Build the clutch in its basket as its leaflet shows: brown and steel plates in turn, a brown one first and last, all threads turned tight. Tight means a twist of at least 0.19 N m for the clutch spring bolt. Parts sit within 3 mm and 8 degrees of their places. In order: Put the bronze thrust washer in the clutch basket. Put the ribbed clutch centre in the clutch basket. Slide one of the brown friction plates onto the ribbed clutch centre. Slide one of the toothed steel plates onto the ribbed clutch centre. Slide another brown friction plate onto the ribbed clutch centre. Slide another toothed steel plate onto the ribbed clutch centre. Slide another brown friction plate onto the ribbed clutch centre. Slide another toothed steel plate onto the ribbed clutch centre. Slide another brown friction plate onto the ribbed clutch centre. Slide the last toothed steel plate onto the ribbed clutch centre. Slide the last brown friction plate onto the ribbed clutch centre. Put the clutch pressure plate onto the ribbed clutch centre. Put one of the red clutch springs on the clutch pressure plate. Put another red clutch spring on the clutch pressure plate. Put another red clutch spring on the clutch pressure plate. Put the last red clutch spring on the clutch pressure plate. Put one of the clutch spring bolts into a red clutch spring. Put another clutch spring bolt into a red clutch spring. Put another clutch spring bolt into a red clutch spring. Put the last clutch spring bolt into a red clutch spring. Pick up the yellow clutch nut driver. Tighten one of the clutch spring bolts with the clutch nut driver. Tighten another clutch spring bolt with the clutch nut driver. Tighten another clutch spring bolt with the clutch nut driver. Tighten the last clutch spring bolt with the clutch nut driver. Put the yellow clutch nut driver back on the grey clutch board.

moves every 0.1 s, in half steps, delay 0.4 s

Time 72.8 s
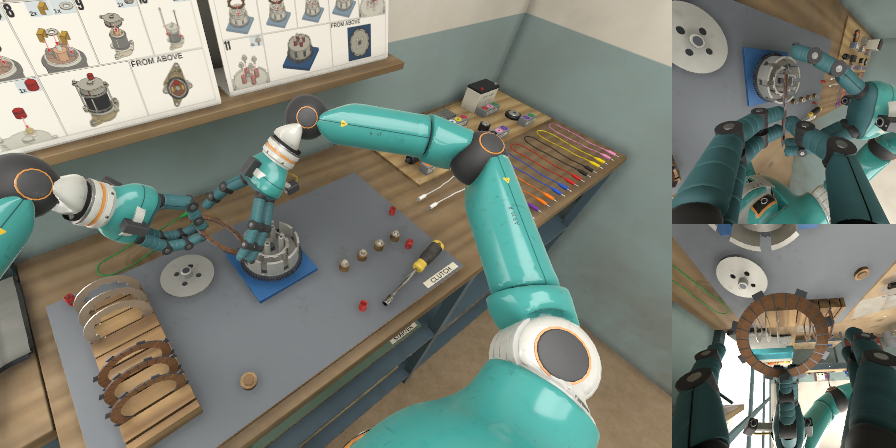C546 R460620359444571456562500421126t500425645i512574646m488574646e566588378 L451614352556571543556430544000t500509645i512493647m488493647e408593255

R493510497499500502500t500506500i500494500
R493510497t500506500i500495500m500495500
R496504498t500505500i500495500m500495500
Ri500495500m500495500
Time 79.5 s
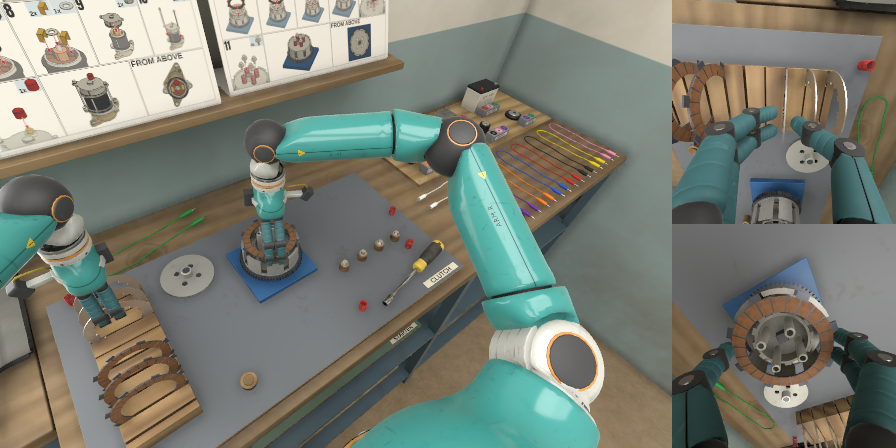C546 R476644376498600500527501404106t500436645i512559647m488559647e551579371 L415642331500600500438500579014t500516645i512485647m488485647e411583256

Rt500496500i500505500m500505500 Lt500495500i500505500m500505500
Rt500493500i500510500m500510500 Lt500499499i500501499m500501499
Lt500496498i500503498m500503498
Rt500497500 Lt500493496i500505497m500505497
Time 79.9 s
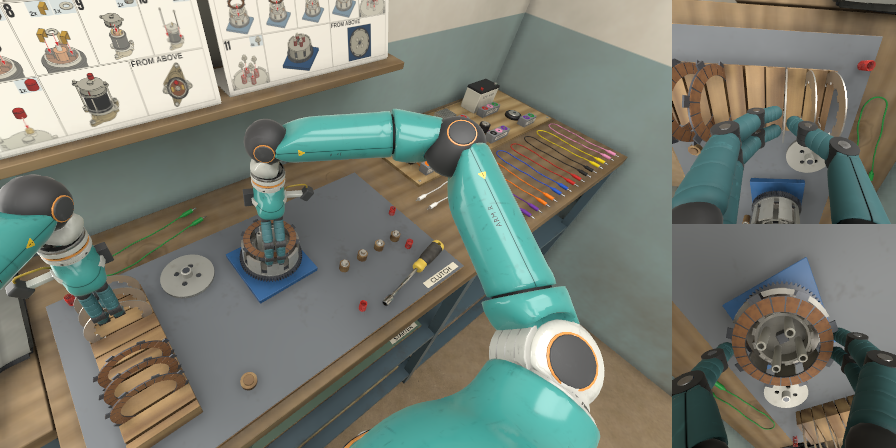C546 R476644376498600500527501404108t500435645i512560647m488560647e551579371 L415642331500600500438500579003t500511645i512490647m488490647e411583256

Lt500492496i500506497m500506497
Lm500506498
hold
R500498500
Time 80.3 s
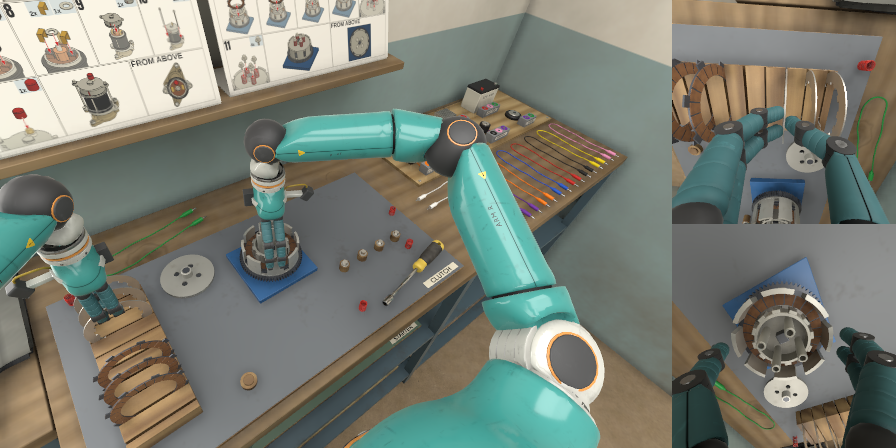C546 R476644376498600500527501404125t500428645i512570646m488570647e551579371 L415642331500600500438500579000t500509645i512492647m488492646e411583256

R500486500 L500498500
R500472500 L500494500
R500466500 L500482500
R500468500 L500470500
